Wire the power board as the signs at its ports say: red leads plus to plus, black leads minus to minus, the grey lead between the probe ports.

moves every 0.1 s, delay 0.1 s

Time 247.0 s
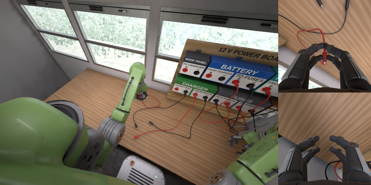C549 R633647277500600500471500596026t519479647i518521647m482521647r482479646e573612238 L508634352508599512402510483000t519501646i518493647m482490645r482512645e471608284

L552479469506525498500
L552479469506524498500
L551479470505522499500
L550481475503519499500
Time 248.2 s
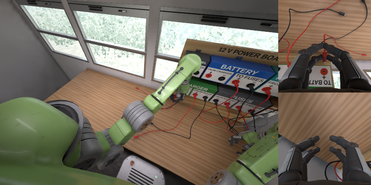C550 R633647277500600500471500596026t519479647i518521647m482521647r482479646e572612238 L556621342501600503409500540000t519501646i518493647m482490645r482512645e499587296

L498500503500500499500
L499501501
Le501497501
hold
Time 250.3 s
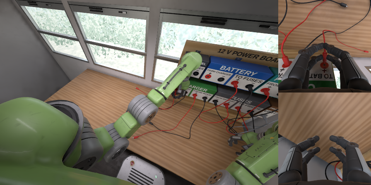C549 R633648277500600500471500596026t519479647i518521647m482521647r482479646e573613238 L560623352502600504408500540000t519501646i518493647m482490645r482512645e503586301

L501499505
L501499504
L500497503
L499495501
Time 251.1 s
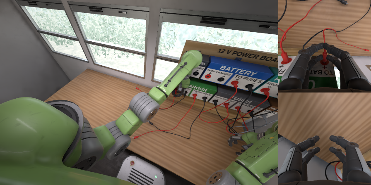C549 R633648277500600500471500596026t519479647i518521647m482521647r482479646e573613238 L561622353502600503409500540000t519501646i518493647m482490645r482512645e505585303

L501498506
L502497508
L502497509502500499500
L501498508
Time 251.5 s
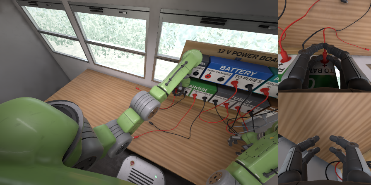C549 R633648278500600500471500596026t519479647i518521647m482521647r482479646e573613239 L562622356502600503409500541000t519501646i518493647m482490645r482512645e506584305

L501498508503500499500
hold
L501498506501499499500
L500498505500499500500
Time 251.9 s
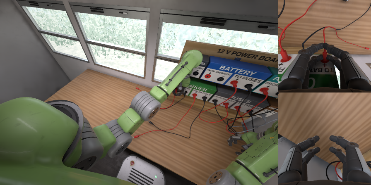C549 R633648278500600500471500596026t519479647i518521647m482521647r482479646e573613239 L562621357503600505408500540000t519501646i518493647m482492644r482510645e507585306

L499502503499500500500t499462468i500552448m500546458r500452459
L499502503499500500500i500553447m500547457r500452457
Lt500461467i500553446m500547456r500451457
hold
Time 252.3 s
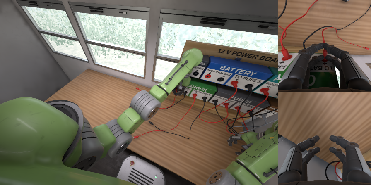C549 R633648278500600500471500596026t519479647i518521647m482521647r482479646e573613239 L562621356502600504409500540000t519501646i518493647m482492645r482510645e506584306

hold
L499502502t499465471i500550453m500544462r500454462
L498501501t499484487i500530478m500526483r500472483
Lt499510499i500499496m500498499r500499499
L498499500t500519501i500486500m500487502r500511502
L496495496501500499500t500517502i500485501m500485502r500513502
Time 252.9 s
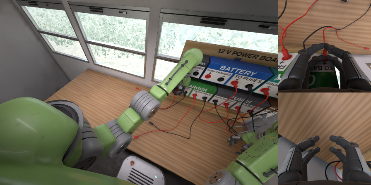C549 R633648277500600500471500596026t519479647i518521647m482521647r482479646e573613238 L562621356502600504408500540004t518511645i518491645m482489644r482512644e506584305

L494490489503500497500t500510502m500486503r500513503
L489487478507498492500m500495501r500504501
L485488468510496487500m500500501
L480491464508493488500m500502500e469532467
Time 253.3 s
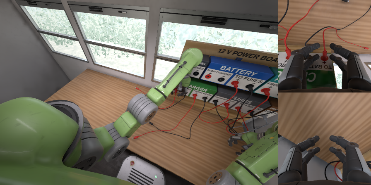C550 R633648277500600500471500596026t519479647i518521647m482521647r482479646e572613237 L559617350510599511408505539026t518521647i518479646m482477647r482522647e497590294

L478496464502491492500r500499500
L477503474498491496500
L475508490497490498500
L472513509497488499500
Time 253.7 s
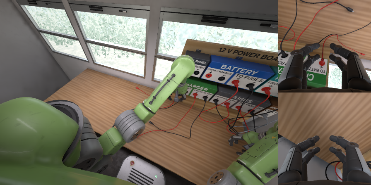C549 R633647277500600500471500596026t519479647i518521647m482521647r482479646e573612238 L551615338520596518405514528026t518521647i518479646m482479647r482521647e488598286

L469516525497485498500
L466518537495480499500
L464519546493476500500
Re500499500 L464521550490474502500e500501533
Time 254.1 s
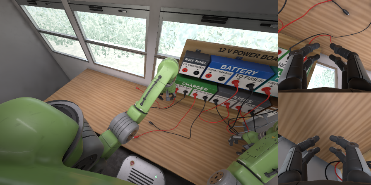C549 R633647277500600500471500596026t519479647i518521647m482521647r482479646e573612238 L538622349517597516401517503026t518521647i518479646m482479647r482521647e483600291

L465521552489473503500e501496538
L465520552488473503500e499487540
Re500500500 L465520551489473502500e496483540
L464521550492473501500
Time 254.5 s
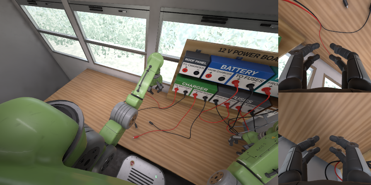C549 R633648277500600500471500596026t519479647i518521647m482521647r482479646e573613238 L524632370509599504407510463026t518521647i518479646m482479647r482521647e482597307

L464521550495474500500
L464522550497476499500
L466525548499478499500
L469528543500482499500
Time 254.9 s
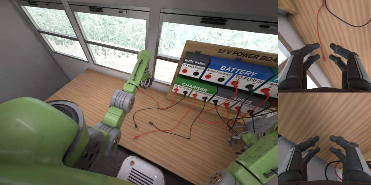C549 R633648277500600500471500596026t519479647i518521647m482521647r482479646e573613238 L509642391509600498426505432026t518521647i518479646m482479647r482521647e478594322

L474530536500486499500
L480529527500490500500
L486527520501495500500
L491521513e497507509
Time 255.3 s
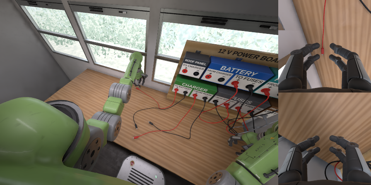C550 R633648277500600500471500596026t519479647i518521647m482521647r482479646e573613237 L500654405510599497441504420026t518521647i518479646m482479647r482521647e475594332

L494514508502500500500e498506505
L498507504e500503503
L499503501e501500501
Le501500500
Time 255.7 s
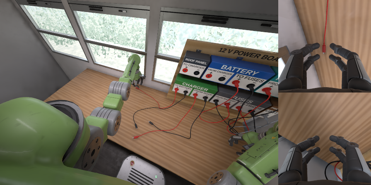C550 R633647277500600500471500596026t519479647i518521647m482521647r482479646e573612237 L497658409510599499441505420026t518521647i518479646m482479647r482521647e475594334

hold
L500499499
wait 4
L500499498
hold
L500499498
hold
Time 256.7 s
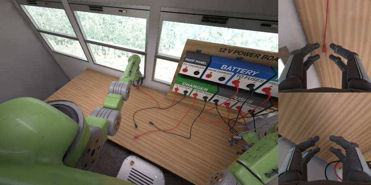C550 R633647277500600500471500596026t519479647i518521647m482521647r482479646e573612237 L498659409510599499441505420026t518521647i518479646m482479647r482521647e475595333

hold
L501505499
L502512499
L503515498
L503515499
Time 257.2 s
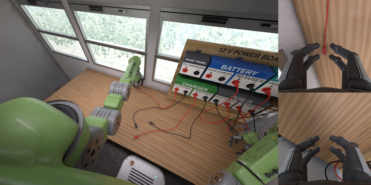C550 R633647277500600500471500596026t519479647i518521647m482521647r482479646e573612237 L498663408510599499441505420026t518521647i518479646m482479647r482521647e475596334

L502515499
L500515498
L500513498
L500509499t500496500i500502501m500504500r500497500
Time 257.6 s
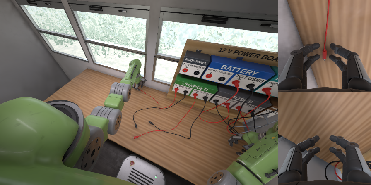C550 R633647277500600500471500596026t519479647i518521647m482521647r482479646e573612237 L499670408510599499441505420026t518521647i518479646m482479647r482521647e475598334

L499504499t500494500i500504501m500506500r500494500
L499501499t500494500i500505500m500506500
L499500499t500494500i500506500m500506500r500494500
L500501499t500494500i500506500m500506500r500494500
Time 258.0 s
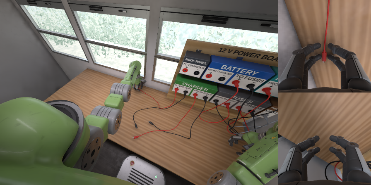C550 R633647277500600500471500596026t519479647i518521647m482521647r482479646e573612238 L499671409510599499441505420014t518514647i518484647m482485647r482516647e476598334

Lt500494500i500506500m500506500r500494500
L500501498t500494500i500506500m500501500r500499500
L499502498t500494499i500506499m500501499
L499503498i500506500
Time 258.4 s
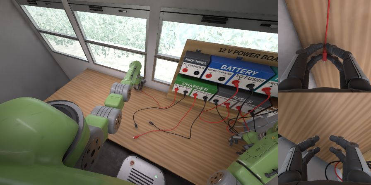C549 R633647277500600500471500596026t519479647i518521647m482521647r482479646e573612238 L499671409510599499441505420000t518506647i518491647m482487648r482514647e476598334

L499503498t500496498i500507497m500510496r500492497
L499504498t500483490i500525485m500529485r500473486
L500505498t500470479i500541467m500545468r500456469
L500505498500500501500t500462468i500549451m500553451r500447453
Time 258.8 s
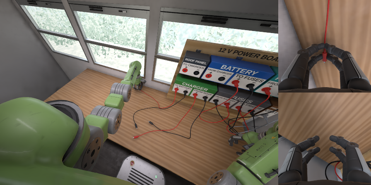C549 R633647277500600500471500596026t519479647i518521647m482521647r482479646e573612238 L499671409510600500441506420000t518504645i518494645m482489646r482512645e476599335

L500506498501500501500
L500506498501500501500
Lt500464470
L499506498i500548453
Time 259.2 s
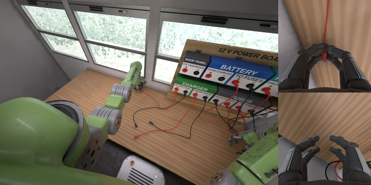C549 R633647277500600500471500596026t519479647i518521647m482521647r482479646e573612238 L499672409508600501441506420000t518503645i518494645m482490646r482511645e476599334

hold
hold
L500503498498500503500t500468475i500545459m500549458r500452461
L500499498496501505500t500486490i500526482m500530481r500470483
L500498498497501504500t500509500i500497498m500502497r500498498
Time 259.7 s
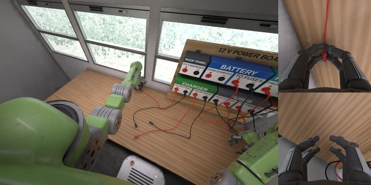C549 R633647277500600500471500596026t519479647i518521647m482521647r482479646e573612238 L499671409504600499440502420000t518503645i518494645m482489646r482511645e478597336

L500497498t500518502i500485501m500490500r500510501
L499496498m500489500r500511501
Lm500489502r500511502
L499497498i500495501m500496501r500504501
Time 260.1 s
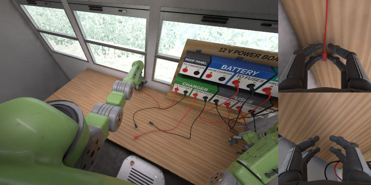C550 R633647277500600500471500596026t519479647i518521647m482521647r482479646e573612237 L499670409503600498440500420023t518520646i518481646m482479646r482521646e478596336

Lr500500501
Lm500502500r500498500
L500501499t500497500i500502500m500503500r500497500
L499501498t500495500i500504500m500505500r500494499
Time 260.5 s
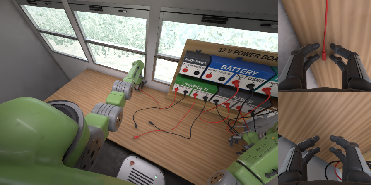C550 R633647277500600500471500596026t519479647i518521647m482521647r482479646e573612237 L499671409503600498440500420025t518520647i518480646m482479647r482521647e478595336

L499501498t500495500i500504500m500505500r500494500
L499501498t500495500i500504500m500506500r500494500
Lt500495500i500504500m500506500r500495500
Lt500495500i500504500m500506500r500494500
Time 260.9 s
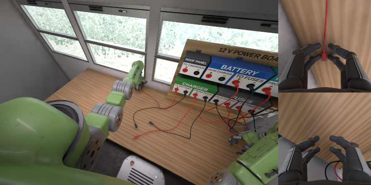C550 R633647277500600500471500596026t519479647i518521647m482521647r482479646e573612237 L499671408503600498440500420014t518514647i518484646m482484647r482515647e478596336

L499501499t500495500i500504500m500506500r500494500
Lt500495500i500504500m500501499r500499499
L499502498t500495500i500504500m500500499r500500499
L499503498t500495500i500504500
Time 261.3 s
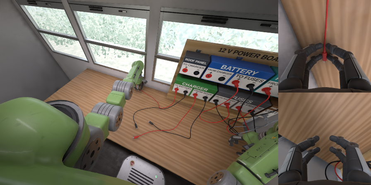C549 R633647277500600500471500596026t519479647i518521647m482521647r482479646e573612238 L499671409503600498440500420002t518507647i518489646m482486647r482513647e478596336

L499503498i500505500
L499504498t500495500i500505500
L499505498t500495500i500505500
L499506498t500495499i500506499
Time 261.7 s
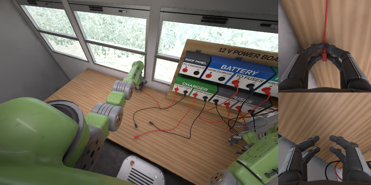C549 R633647277500600500471500596026t519479647i518521647m482521647r482479646e573612238 L499671409502600499440500420000t518505648i518491647m482486646r482514646e478596336

L499507498i500508499
hold
Lt500489495i500514494m500511496r500489496
Lt500473483i500535476m500534481r500466481
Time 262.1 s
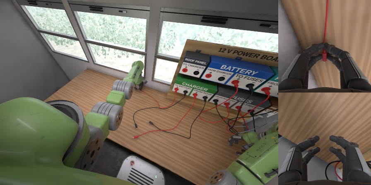C549 R633647277500600500471500596026t519479647i518521647m482521647r482479646e573612238 L500671410503600499440501420000t518505648i518493648m482486647r482514647e478595337

Lt500460469i500550454m500548461r500452461
Lt500458464i500552446m500551453r500449454
hold
Lm500550454
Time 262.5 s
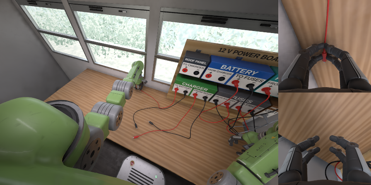C549 R633647277500600500471500596026t519479647i518521647m482521647r482479646e573612238 L500672409503600499440501420000t518502647i518494647m482489645r482511645e478595337

L498503496t500460465
L499496496
L502487492
L508479487e503507488
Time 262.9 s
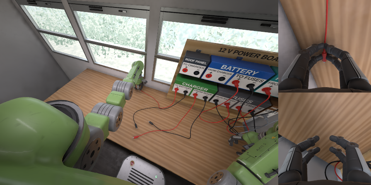C550 R633647277500600500471500596026t519479647i518521647m482521647r482479646e573612237 L500670408503600498440500420000t518502646i518494647m482489646r482510645e478596334

L515478478
L523481469
L526487465
L526491466
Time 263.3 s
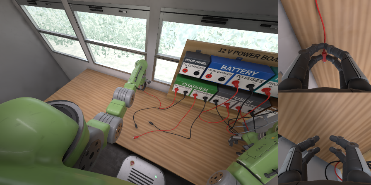C549 R633647277500600500471500596026t519479647i518521647m482521647r482479646e573612238 L508663397503600499440501420000t518502646i518494647m482489646r482510645e481602325

L523494470
L519496475
L514497481
L509498487
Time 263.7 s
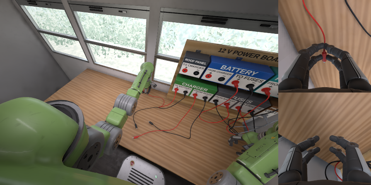C549 R633647277500600500471500596026t519479647i518521647m482521647r482479646e573612238 L517661386503600499440501420000t518502646i518494647m482489646r482510645e483604317

L506498492
L503499495
hold
hold
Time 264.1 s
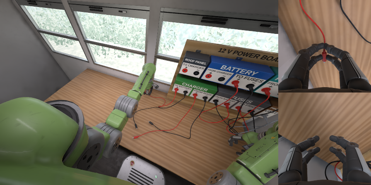C549 R633647277500600500471500596026t519479647i518521647m482521647r482479646e573612238 L518660384503600498440500420000t518502646i518494647m482489646r482510645e484604316

hold
hold
hold
L499499500
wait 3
R499498499 L499498499
R499494499e501496501 L499494499e501496501
R499488499e501489501 L499488499e501490502
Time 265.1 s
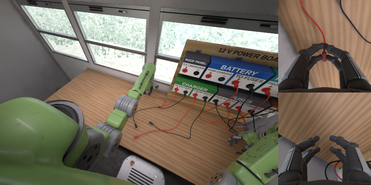C550 R633647277500600500471500596026t519479647i518521647m482521647r482479646e573612238 L518660385503600498440500420000t518502646i518494647m482489646r482510645e484604316

R499481499e501482501 L499481499e501483502
R499475499e501477501 L499475499e501478502
R499473499e501475501 L499474499e501476502
R499475499e501476501 L499475499e501476502
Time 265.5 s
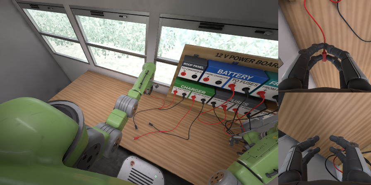C549 R633646277500600500471500596026t519479647i518521647m482521647r482479646e573611238 L518659385503600498440500420000t518502646i518494647m482489646r482510645e484604316

R499476500e501476501 L499476499e501476502
R499477500e501477501 L499476500e501476502
R499477499e501478501 L499477500e501477502
R499478499e501479501 L499478499e501478501
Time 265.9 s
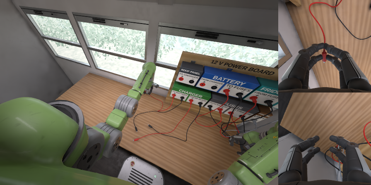C549 R633646277500600500471500596026t519479647i518521647m482521647r482479646e573612238 L518659385503600498440500420000t518502646i518494647m482489646r482510645e484605316

R499477499e501479501 L499478499e501478501
R499478499e501479501 L499478499e501478501
R499478499e501479501 L499478499e501478501
R499478499e501479501 L499478499e501478501
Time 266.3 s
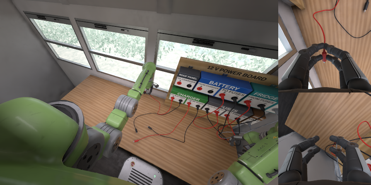C549 R633646277500600500471500596026t519479647i518521647m482521647r482479646e573612237 L518659385503600498440500420000t518502646i518494647m482489646r482510645e484605316

R499478500e501479501 L499479499e501479501
R499479499e501480501 L499479499e501479501
R499481499e501482501 L499481499e501480501
R499486499e501486500 L499486499e500483501
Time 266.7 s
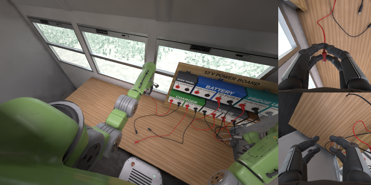C549 R633646277500600500471500596026t519479647i518521647m482521647r482479646e573611237 L518659385503600498440500420000t518502646i518494647m482489646r482510645e484603316

R499492500e501492501 L499493499e500490501
Le501497501
hold
Re501500500 Le500499501
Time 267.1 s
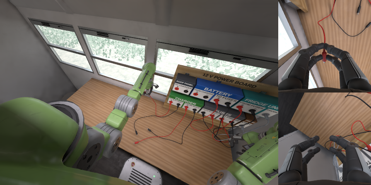C549 R633646277500600500471500596026t519479647i518521647m482521647r482479646e573611238 L518660385503600498440500420000t518502646i518494647m482489646r482510645e484603316

hold
R499499498
L499498498
L502496494500501500500
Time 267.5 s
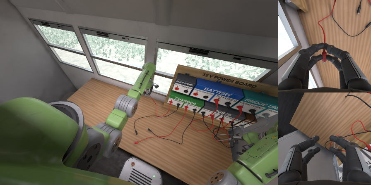C549 R633646277500600500471500596026t519479647i518521647m482521647r482479646e573611237 L518659385503600498440500420000t518502646i518494647m482489646r482510645e484603316

L507494489500502500500
L513489480500505500500
L518484473500509500500
L524479464500513500500
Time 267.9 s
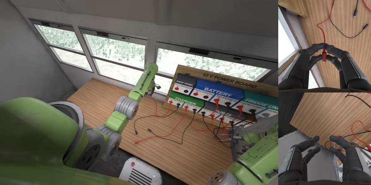C550 R633646277500600500471500596026t519479647i518521647m482521647r482479646e573611237 L524655376502600498433500426000t518502646i518494647m482489646r482510645e485603311

L528476458500517500500
L531474454501520500500
L531474453500523500500e510494478
L532474452500525500500e512492480
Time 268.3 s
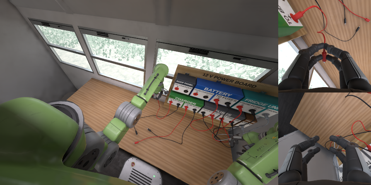C549 R633647277500600500471500596026t519479647i518521647m482521647r482479646e573611238 L537644357502600499414501449000t518502646i518494647m482489646r482510645e488601301

R499499500 L532474453500526500500e512489481
L532474453500526501500e513487482
L532474453500527501500
L532474453500527500500
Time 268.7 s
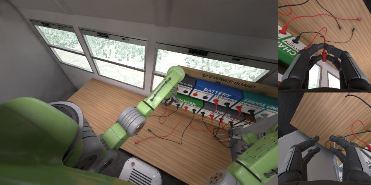C549 R633648277500600500471500596026t519479647i518521647m482521647r482479646e573613238 L549636340501600500402501480000t518502646i518493647m482489645r482510645e493598292

L532473453500526500500
L531473454499524500500
L530475456499523500500
L528478464500519500500
